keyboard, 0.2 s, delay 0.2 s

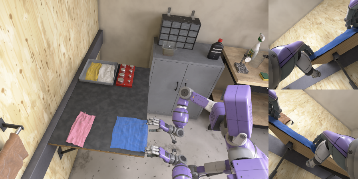R 208 1105 789, -94 33 9, -32 -95 3, 66, tips 15 4 124, 21 92 126, 4 80 124, -13 92 122. L 187 1107 595, -94 33 9, 33 94 -4, 67, tips 15 -4 124, 21 -87 125, 4 -86 125, -12 -90 122. Base. Camera 1980, 6 69 72, 100 -9 0

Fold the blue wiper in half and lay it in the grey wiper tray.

R> a1 r7 x11 thumb 0 3 0 index 0 -2 0 middle 0 -2 0 ring 0 -3 0 L> a1 r7 j1 x15 thumb 0 -3 0 index 0 3 0 middle 0 3 0 ring 0 3 0
